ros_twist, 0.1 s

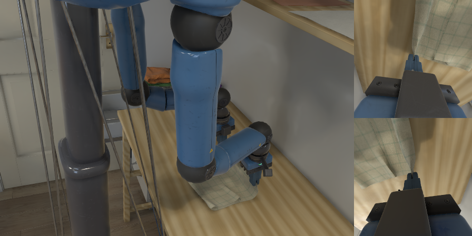R 450 -69 855, 17 5 -98, 99 -4 17, 3. L 451 157 856, 18 -2 -98, -98 -2 -18, 3. Base. Camera -234 -774 1665, 38 76 -52, 91 -41 7

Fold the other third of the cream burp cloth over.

right_twist: {linear: {x: -0.113, y: -0.007, z: 0.038}, angular: {x: 0.08, y: -0.26, z: 0.02}}
right_gripper: {position: 0.006}
left_twist: {linear: {x: -0.118, y: 0.007, z: 0.042}, angular: {x: -0.03, y: -0.23, z: 0.07}}
left_gripper: {position: 0.005}
cmd_vel: {linear: {x: 0.000, y: 0.000}, angular: {z: 0.00}}
